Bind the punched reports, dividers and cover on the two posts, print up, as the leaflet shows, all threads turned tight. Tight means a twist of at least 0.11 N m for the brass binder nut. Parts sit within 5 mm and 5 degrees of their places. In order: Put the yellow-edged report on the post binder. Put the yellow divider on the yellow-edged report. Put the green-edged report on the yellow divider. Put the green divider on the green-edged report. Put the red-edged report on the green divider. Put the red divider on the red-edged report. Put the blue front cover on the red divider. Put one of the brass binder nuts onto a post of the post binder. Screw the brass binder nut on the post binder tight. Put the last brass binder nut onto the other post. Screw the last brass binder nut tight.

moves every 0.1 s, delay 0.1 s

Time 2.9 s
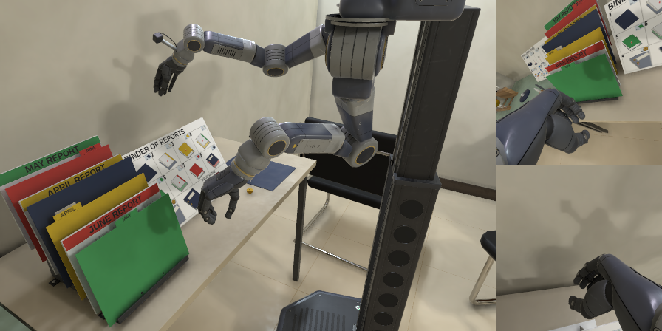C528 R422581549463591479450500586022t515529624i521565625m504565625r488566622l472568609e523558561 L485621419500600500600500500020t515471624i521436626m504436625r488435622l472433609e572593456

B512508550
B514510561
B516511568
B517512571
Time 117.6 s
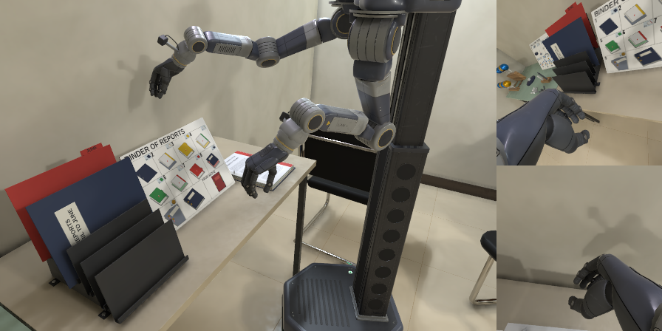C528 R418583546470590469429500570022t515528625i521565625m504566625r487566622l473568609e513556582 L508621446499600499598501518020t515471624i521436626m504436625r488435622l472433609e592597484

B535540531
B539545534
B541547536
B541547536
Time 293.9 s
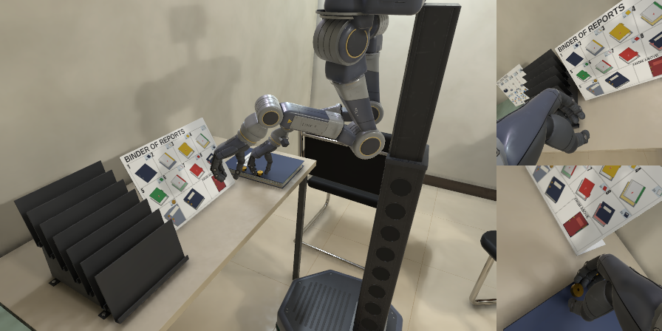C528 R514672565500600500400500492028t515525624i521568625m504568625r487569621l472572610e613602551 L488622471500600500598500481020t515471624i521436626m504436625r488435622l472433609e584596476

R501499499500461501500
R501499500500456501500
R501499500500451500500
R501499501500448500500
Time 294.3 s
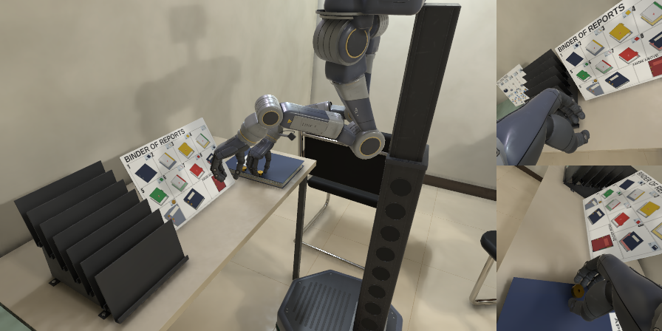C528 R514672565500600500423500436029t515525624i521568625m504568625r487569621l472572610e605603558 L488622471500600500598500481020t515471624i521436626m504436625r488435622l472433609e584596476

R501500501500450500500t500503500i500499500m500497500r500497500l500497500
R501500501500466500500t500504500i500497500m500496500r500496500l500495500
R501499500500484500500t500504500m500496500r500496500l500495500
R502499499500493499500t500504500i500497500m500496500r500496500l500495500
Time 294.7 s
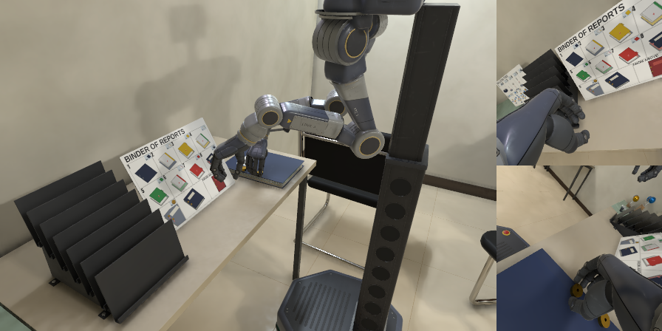C528 R514672565500600500473500404023t515528624i521566625m504565625r487566621l472568610e589600570 L488622471500600500598500481020t515471624i521436626m504436625r488435622l472433609e585596476

Rt500499500i500497500r500497500
R501500499500503500500i500497500
R501500499500511500500t500503499i499501500m501500500r500496500l500497500
R501500499500523500500t501509498i499499499m500499499
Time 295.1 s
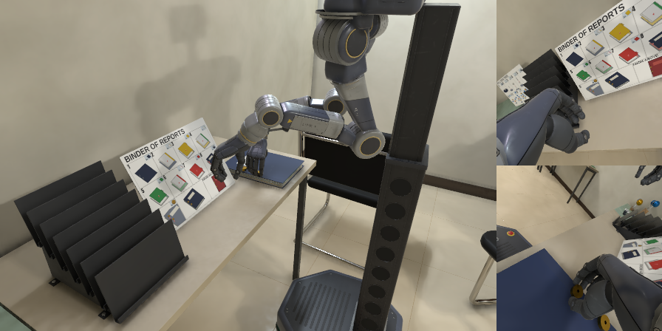C528 R514672565500600500470500405021t515528624i521563625m504563625r487562621l472563610e589600570 L488622471500600500598500481020t515471624i521436626m504436625r488435622l472433609e585596476

R501500499500535500500t501514497i499496499m500497499
R501500499500545500500t501515496i500494498m500496498
R501499499501550500500t502515495m500495498
R500499499501548500500t502514496i500494498m500494498
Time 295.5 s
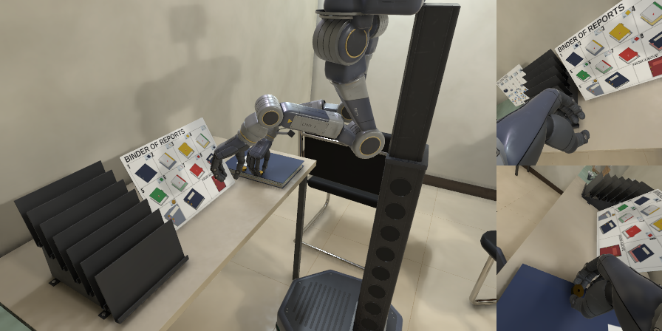C528 R515672565501600500420501441017t515532623i521563624m504564625r487559621l472562610e604603559 L488622471500600500598500481020t515471624i521436626m504436625r488435622l472433609e585596476

R500500499501543500500i500493498m501492497
R500500499501539501500
R500499499500534501500
R500499500500531500500
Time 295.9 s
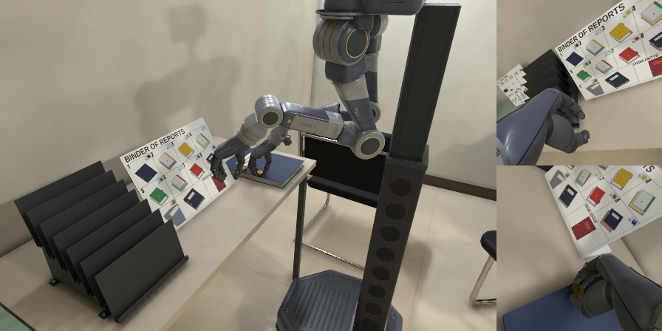C528 R514672565501600500401501490016t515532624i521563624m504564625r487559621l472562610e612602553 L488622471500600500598500481020t515471624i521436626m504436625r488435622l472433609e584596476

R500499500500530500500
R501499499500531500500
R501499499500531500500
R500500500500531500500
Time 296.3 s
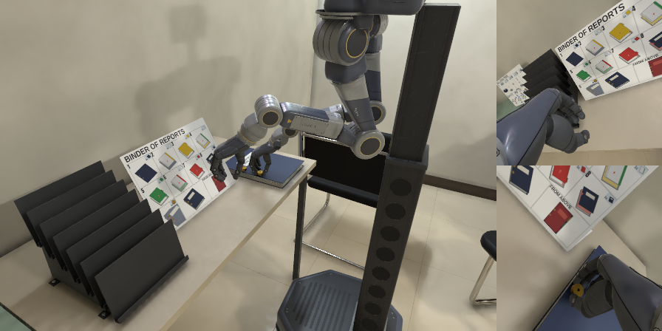C528 R514672565501600500406501534016t516532624i521563624m504564625r487559621l472562610e615602551 L488622471500600500598500481020t515471624i521436626m504436625r488435622l472433609e584596476

R500500500500531500500
R501499500500535500500
R501500500500541500500
R501500501500546500500
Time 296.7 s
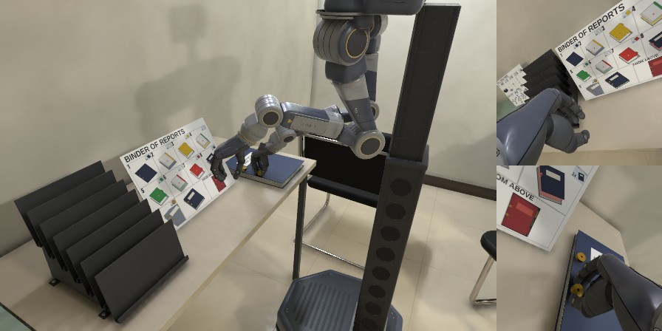C528 R514672565500600499434501575016t516532624i521563624m504564625r487559621l472562610e609602557 L488622471500600500598500481020t515471624i521436626m504436625r488435622l472433609e585596476

R501500502500550500500
R501500503500553500500
R502499503500555499500t500514496m500494498
R502499501500545499500
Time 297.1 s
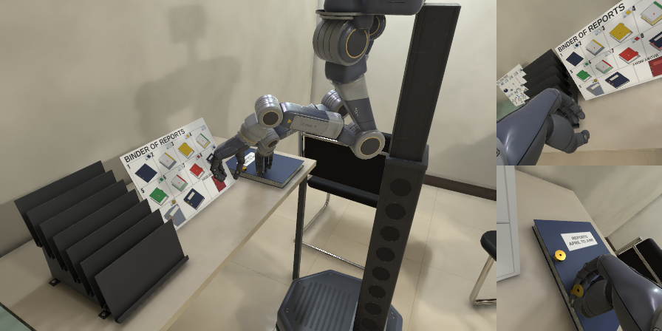C528 R513672565499600500504500600016t516531624i521562624m505562625r487559621l472562610e586600566 L488622471500600500598500481020t515471624i521436626m504436625r488435622l472433609e585596476

R502499500500524499500
hold
hold
hold
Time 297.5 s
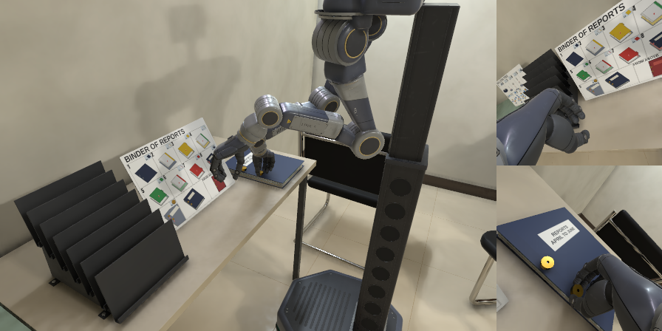C528 R513672565500600501534499594016t516531624i521562624m504563625r487559621l472562610e574597564 L488622471500600500598500481020t515471624i521436626m504436625r488435622l472433609e585596476

R502499500499498500500t500508498i500497499m500497499
R502499500499496500500t500501500i500499500m500499500
R502500500500495500500t500499500i500501500m500501500r500502500l500502500
R502500500500492500500t500498500i500502500m500503500r500503500l500503500
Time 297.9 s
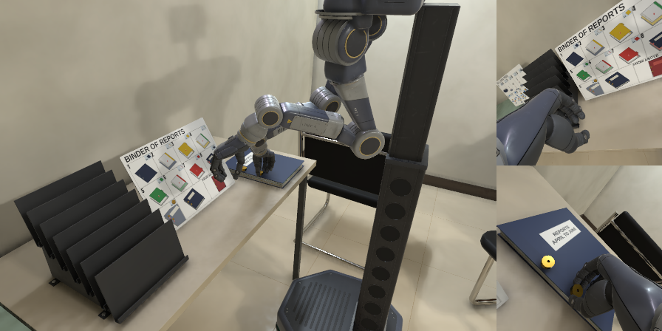C528 R514672565500600500531500595018t516530625i522563625m504563625r487559621l472562610e575597564 L488622471500600500598500481020t515471624i521436626m504436625r488435622l472433609e585596476

R501500500499475500500t499497500i500504500m500504500r500504500l500504500
R501501500499458500500m500504500r500504500l500504500e543512508
R502500499500450500500t499498500i500501500r500502500l500502500
R502499498500448501500i500498500
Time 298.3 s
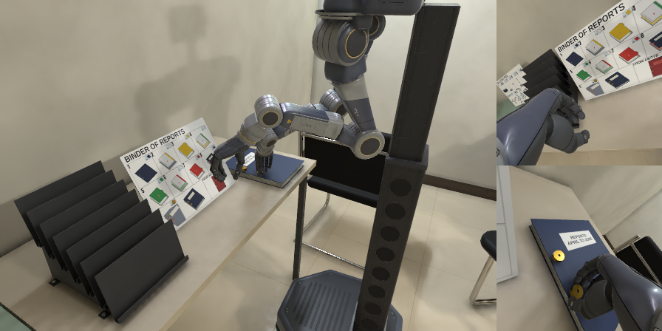C528 R514672565501600499487501599025t516527625i522567625m504567625r487564621l472566610e585600566 L488622471500600500598500481020t515471624i521436626m504436625r488435622l472433609e585596476

R501499497500451501500t500498500i500498500m500501500r500501500l500501500
R500499497500456501500i499500500m500501500r500505500l500504500
R500499498500460501500i500501500l500505500
R501499500500465501500r500503500
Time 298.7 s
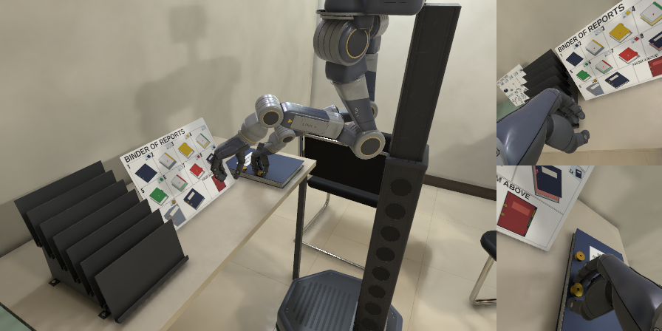C528 R514672564501600499426502568028t515525625i521567625m504568625r487567621l472569610e608603558 L488622471500600500598500481020t515471624i521436626m504436625r488435622l472433609e584596476

R501500501501468501500
R501499501501470501500
R502499500500470501500i500501500
R501499501500470501500
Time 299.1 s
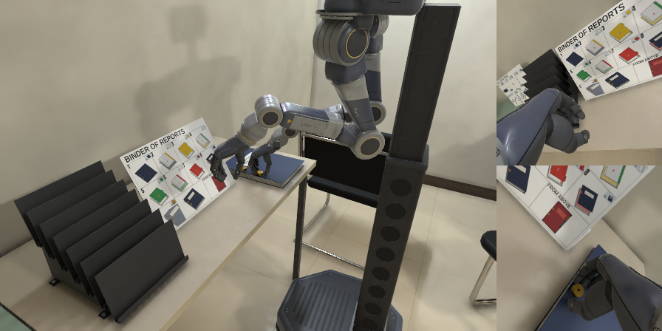C528 R514672564501600500403501526028t516525625i522567625m504569625r487569621l472572610e614602551 L488622471500600500598500481020t515471624i521436626m504436625r488435622l472433609e584596475

R501500501500470501500i499502501
R501500500500468500500t499500500
R501499499500464500500
R501499499500461500500
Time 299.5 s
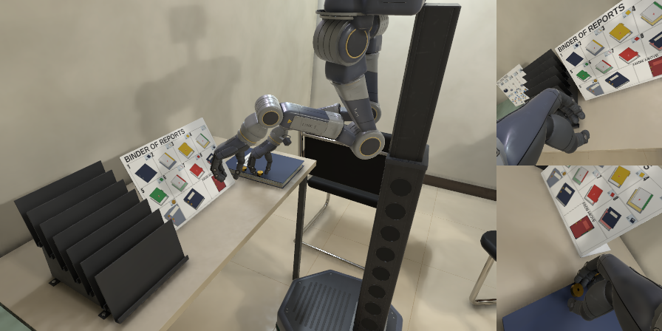C528 R514672565501600500402501480029t515525625i521569626m504569625r487569621l472572610e612602552 L488622471500600500598500481020t515471624i521436626m504436625r488435622l472433609e584596476

R501499500500456501500
R501500500500451501500
R501500501500448500500
R501499501500450500500t500504500i500495500m500497500r500497500l500497500
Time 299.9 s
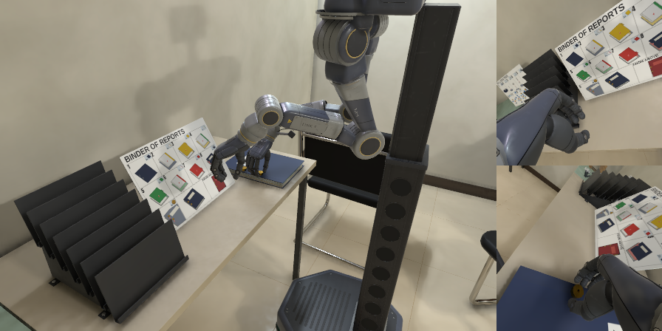C528 R514672565500600500437500422029t515525625i521569626m504569625r487569621l472572610e600603561 L488622471500600500598500481020t515471624i521436626m504436625r488435622l472433609e584596476

R501499501500466500500t500506500i500494500m500495500r500496500l500495500
R501500500500484500500i500494500r500496500l500494500
R502500499500493499500t500501500i500498500m499500500r500496500l500495500
R502499499500496500500t500506498i500496498m500500499r500494500l500494500
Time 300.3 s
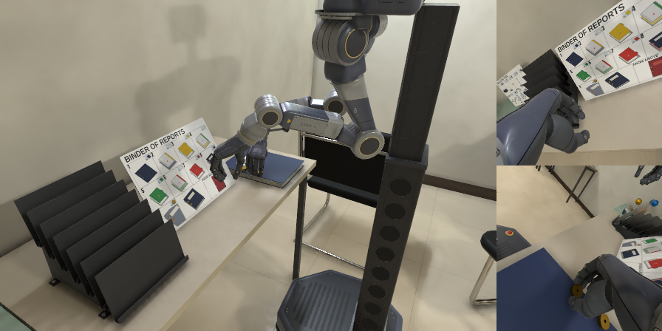C528 R514672565500600500475500403021t515528625i521564626m504564625r487565621l472566610e588600571 L488622471500600500598500481020t515471624i521436626m504436625r488435622l472433609e585596476

R501500499500503500500t501512497i500494498m500499499
R501500499500511500500t502515495i500493497m500497499
R501499499500523500500t501512497i500494499m500498500
R500499499500535500500t502513496i500493498
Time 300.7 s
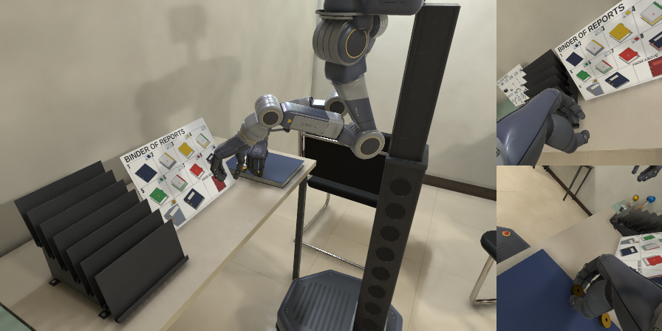C528 R515672565500600500460500408017t514531624i521562625m504564625r487559621l472561610e591601568 L488622471500600500598500481020t515471624i521436626m504436625r488435622l472433609e585596476

R500499498500545500500t502514496i499492498m500498499
R500500498501551500500t503515495
R500499499501549500500t503516495i499491497m500496498r500498500l500499500
R500499500501543500500
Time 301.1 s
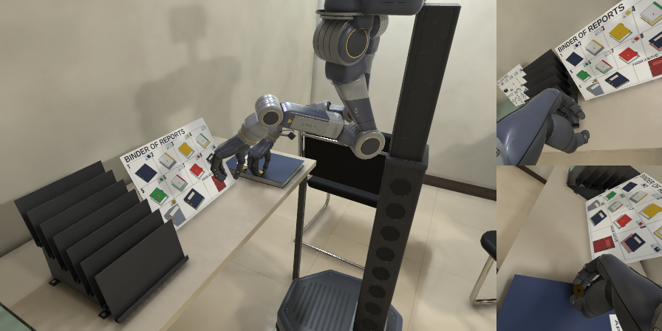C528 R515672565501600500415501448017t514532624i521562625m504564624r487559621l472561610e603603559 L488622471500600500598500481020t515471624i521436626m504436625r488435622l472433609e585596476

R500500500500539500500i500490497m501495499
R500499500500535501500
R500499500501532501500
R500500500501531500500
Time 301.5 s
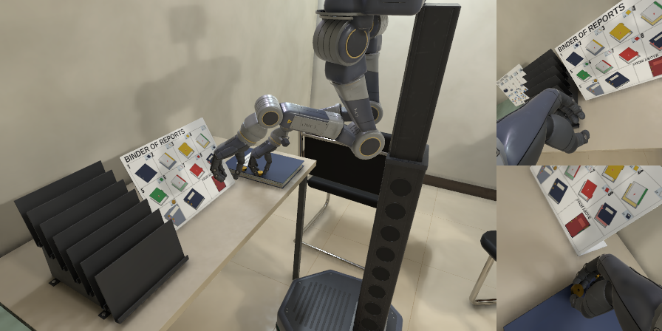C528 R514672565501600500400501507016t515532624i522562625m504564625r487557621l472560610e614602551 L488622471500600500598500481020t515471624i521436626m504436625r488435622l472433609e584597475

R500500500500530500500
R500499500500530500500
R500499500500531500500
R501500500500532500500
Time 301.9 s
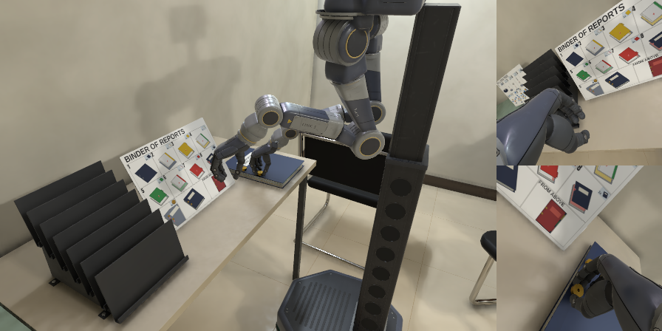C528 R514672565501600500413501550016t515532624i522562625m504564625r487557621l472560610e613602553 L488622471500600500598500481020t515471624i521436626m504436625r488435622l472433609e584596476

R501500500500536500500
R501500501500541500500
R501500502500545500500
R501500502500550500500
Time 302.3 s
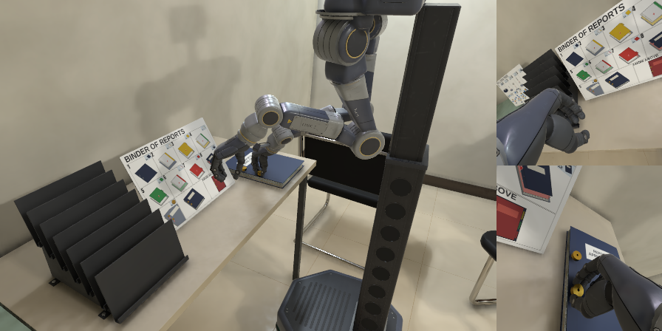C528 R514672565500600500448500585016t515532624i522562625m504564625r487557621l472560610e605603560 L488622471500600500598500481020t515471624i521436626m504436625r488435622l472433609e584596476

R501500503500554500500
R502499503500555500500
R502499501499545499500
R502499500499523499500
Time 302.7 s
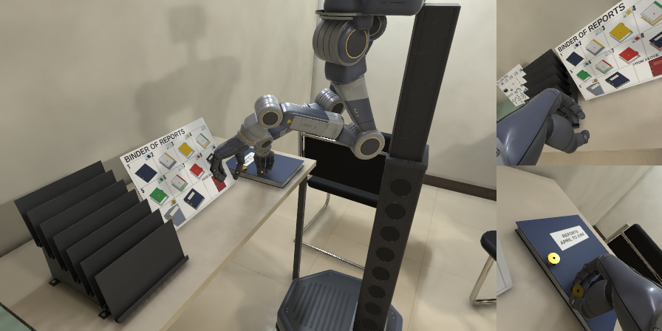C528 R513672565499600501522499597016t515530624i522561625m504563625r487557621l472560610e580599565 L488622471500600500598500481020t515471624i521436626m504436625r488435622l472433609e584596476

R503499500499507500500t504517495i499492498m500496498
hold
hold
Rt501515495i499492497
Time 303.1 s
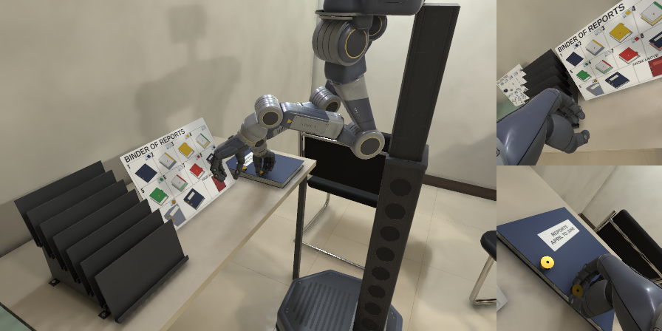C528 R514672565500600500534500594016t517531624i521562626m504562624r487557621l472560610e575597564 L488622471500600500598500481020t515471624i521436626m504436625r488435622l472433609e585596476

Rt500514496m500497499
Rt500513496
hold
Rt501514496
Rt501515496
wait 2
R501499500499498500500t500507498i500496499m500498499
R501500500499496500500t500499500i500499500m500499500
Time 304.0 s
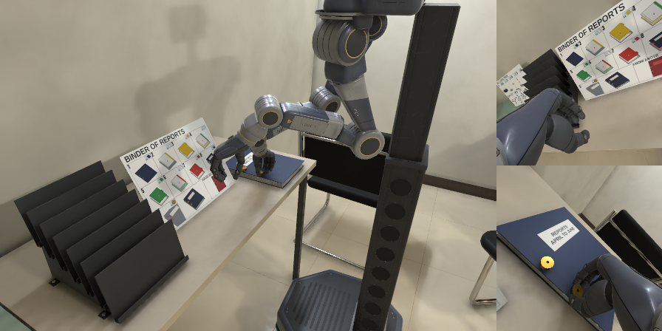C528 R514672565500600500534500594017t517531624i521562625m504563625r487557621l472560610e575597564 L488622471500600500598500481020t515471624i521436626m504436625r488435622l472433609e585596476

R502500500500495500500t500498500i500501500m500501500r500502500l500502500
R502500500500492500500t500498500i500503500m500503500r500503500l500503500
R501500500500475500500t500497500i500504500m500505500r500505500l500505500e523507508
R501500500500457500500t499495500i500506500m500505500r500510500l500508500
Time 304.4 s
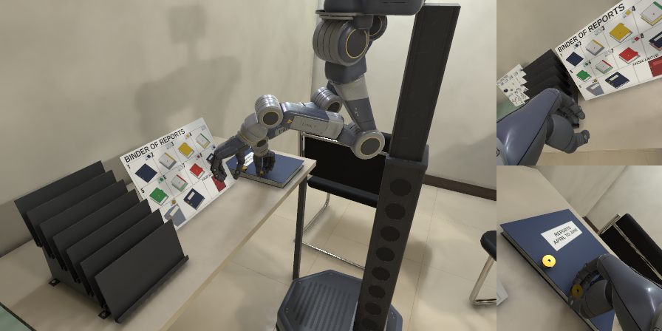C528 R514672566500600500522500598022t517527625i521564626m504565625r487560621l472562610e580599566 L488622471500600500598500481020t515471624i521436626m504436625r488435622l472433609e585596476

R502501499499449500500t498496500r500510500l501509500
R502500498499447500500m500502501l500507500
R501500497500451501500t499500500i500502500
R500500498500456501500
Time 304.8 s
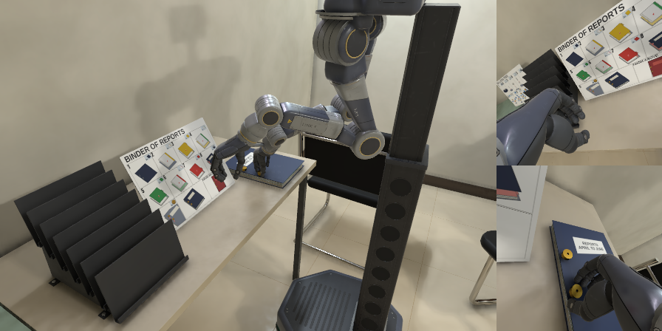C528 R514672565501600499450501586031t515523625i521570625m504569625r487570621l472572610e605603561 L488622471500600500598500481020t515471624i521436626m504436625r488435622l472433609e584597476

R500500499500460501500
R500500500501465501500m500501500
R501500500501469501500e512498492
R502500500500470501500
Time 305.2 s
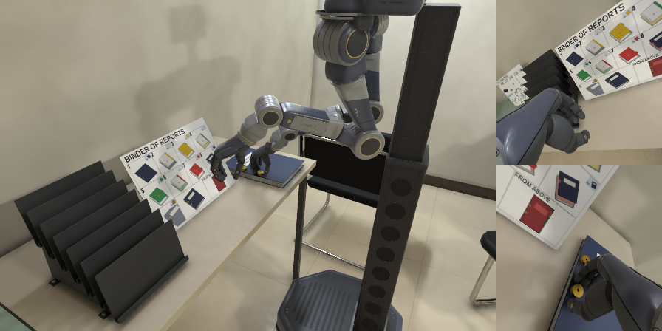C528 R514672565501600500414501551031t515524625i521570625m504569625r487570621l472573610e613602552 L488622471500600500598500481020t515471624i521436626m504436625r488435622l472433609e584597475

R502500500500470500500
R501500502500470500500
R501500500500470500500
R501500499500469500500
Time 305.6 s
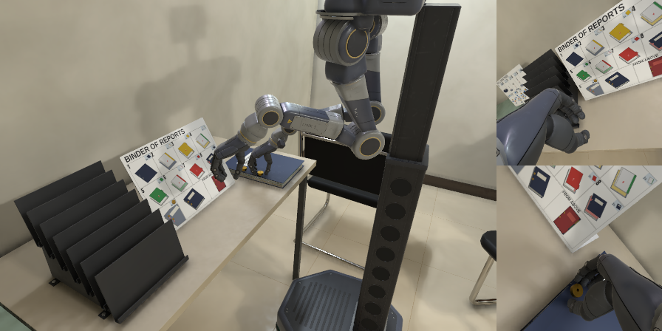C528 R514672565501600500400501503031t515524625i521570625m504570625r487571621l472573610e613602552 L488622471500600500598500481020t515471624i521436626m504436625r488435622l472433609e584597475

R501500499500465500500
R500499499500461501500
R501499500500457501500
R501500500500451500500
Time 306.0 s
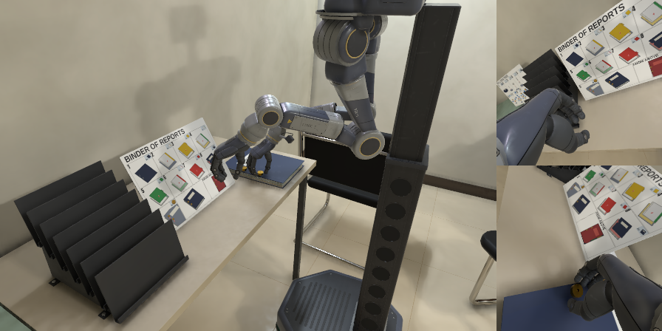C528 R514672565500600500413500451031t515524625i521570625m504570625r487571621l472573610e604603558 L488622471500600500598500481020t515471624i521436626m504436625r488435622l472433609e584597476

R500500500500447500500
R500499500500447500500
R501499500500461500500
R502499500500482500500
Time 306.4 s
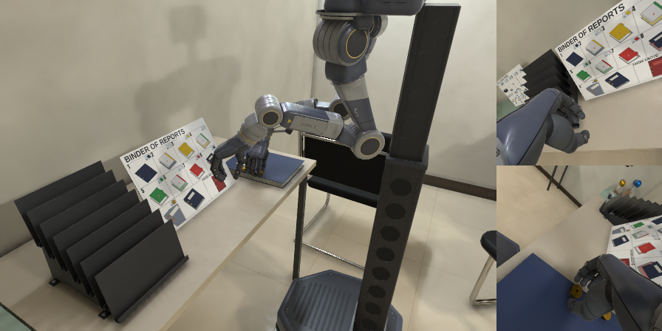C528 R514672565500600500463500407031t515524625i521570625m504570625r487571621l472573610e590601567 L488622471500600500598500481020t515471624i521436626m504436625r488435622l472433609e584597476

hold
R502500500
hold
hold
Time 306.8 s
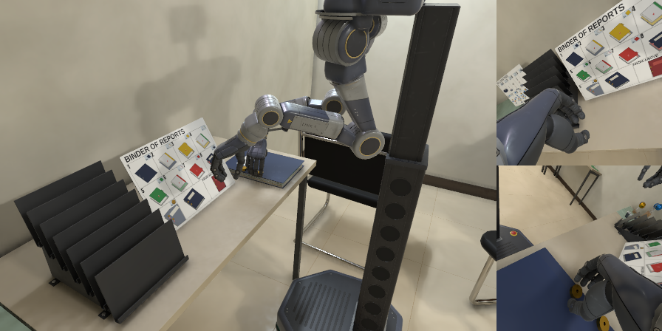C528 R514672565500600500478500402031t515524625i521570625m504570625r487571621l472573610e586600570 L488622471500600500598500481020t515471624i521436626m504436625r488435622l472433609e585596476

hold
hold
hold
hold
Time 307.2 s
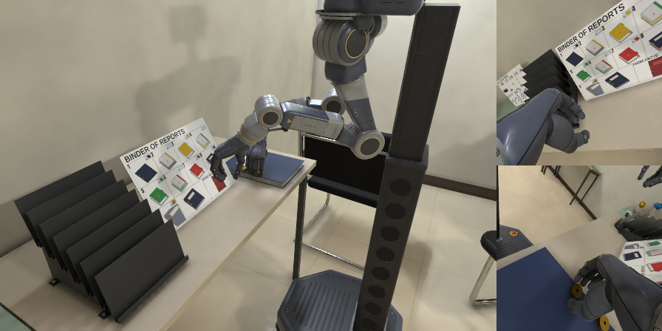C528 R514672565500600500478500402031t515524625i521570625m504570625r487571621l472573610e586600570 L488622471500600500598500481020t515471624i521436626m504436625r488435622l472433609e584597476

R500500500t500504500i500495500m500495500r500496500l500496500
Rt500505499i500498500m500498500r500495500l500495500
Rt501515496i500493498m500496498
R501499499t502524493i499489497m500494498
R501499499t502523492i499488497m500494498r500496500l500496500
